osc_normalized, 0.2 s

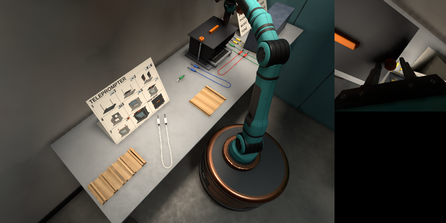R 564 -563 208, 0 0 -100, 55 -83 0, 51. Base. Camera 216 742 1058, 29 -46 -84, -85 -53 0

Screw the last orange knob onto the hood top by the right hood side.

[0.001, 0.000, -0.003, 0.000, 0.000, 0.000, 0.08, 0.000, 0.000, 0.000]
